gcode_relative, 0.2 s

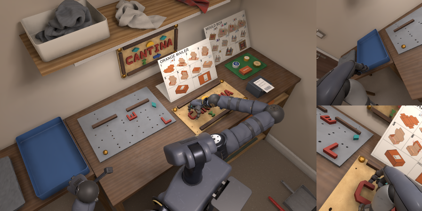R 359 -463 32, 3 16 -99, 98 -21 -1, 37, tips 15 11 124, 14 81 125, 6 45 63, -10 42 56, -22 42 51. L 360 300 253, 0 0 -100, -100 0 0, 96, tips 15 12 123, 21 -106 124, 4 -106 125, -13 -107 122, -28 -104 102. Base. Camera -139 368 1246, 45 -46 -76, -74 -67 -3

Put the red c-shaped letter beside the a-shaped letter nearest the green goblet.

T1 G91 G1 X0.0 Y0.0 Z9.1 A0.0 B0.0 C0.5 S42.5
T1 M100 (thumb) 0.0 -1.8 0.0
T1 M100 (index) 0.2 2.7 -0.1
